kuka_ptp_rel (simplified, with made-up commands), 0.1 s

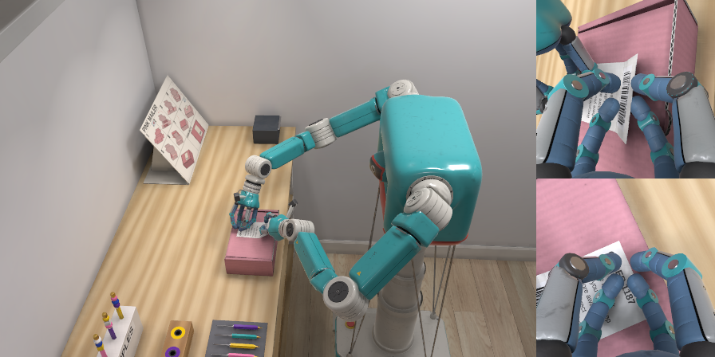R joints 63 10 -48 58 63 -57 117, 585 65 940, 28 56 -78, 40 -80 -44, 12, tips 0 -14 123, 15 0 123, 0 11 121, -11 0 122. L joints 44 46 -61 111 34 -37 117, 488 66 949, 53 -63 -56, -79 -61 -6, 19, tips 0 16 122, 15 0 123, 0 -17 123, -13 0 122. Torso joints 514. Base. Camera 311 1301 2196, 10 -76 -64, -99 -9 -5

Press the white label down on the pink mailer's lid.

R: GRIP(34.8)
R: SET_middle({middle_x 0.0, middle_y 1.3, middle_z 0.9})
L: GRIP(24.7)
L: SET_thumb({thumb_x 0.0, thumb_y -2.5, thumb_z 0.1})
